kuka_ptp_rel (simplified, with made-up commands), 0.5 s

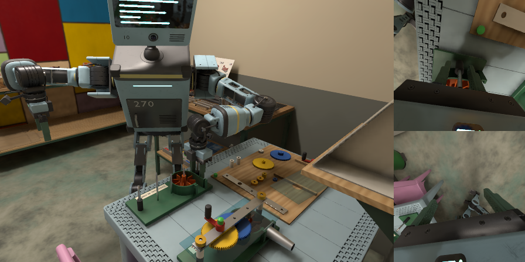R joints 143 81 -100 125 -81 97 -82, 393 -389 931, 1 0 -100, -81 -58 -1, 110. L joints 104 44 -86 116 75 -88 19, 448 183 767, 0 0 -100, 79 62 0, 40. Torso joints 338. Base. Camera 1263 96 1308, -91 9 -40, 9 100 2

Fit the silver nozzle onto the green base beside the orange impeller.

L: PTP_REL {A1 2.16, A2 0.29, A3 1.94, A4 1.30, A5 2.93, A6 -2.60, A7 0.56}
L: GRIP(40.9)
